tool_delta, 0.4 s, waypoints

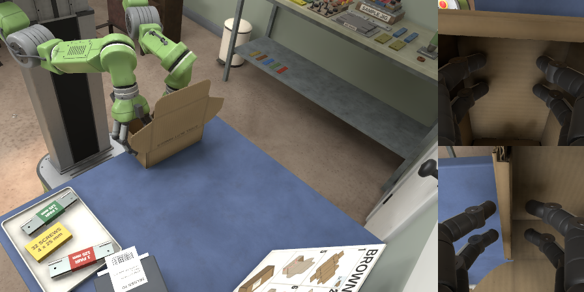R -124 647 608, 20 95 -22, 72 1 70, 30, tips 18 -23 147, 18 23 146, -18 23 147, -18 -23 147. L -36 683 713, 0 100 0, 71 0 -70, 53, tips 18 35 147, 18 -34 146, -18 -34 147, -18 35 147. Base. Camera 700, 11 71 70, 99 -16 0

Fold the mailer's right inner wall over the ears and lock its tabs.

R505501487504451494499t500501499i500500500m500500500r500500500 L501498508501501499502t500501500i500498501m500500500r500500501 B500500500
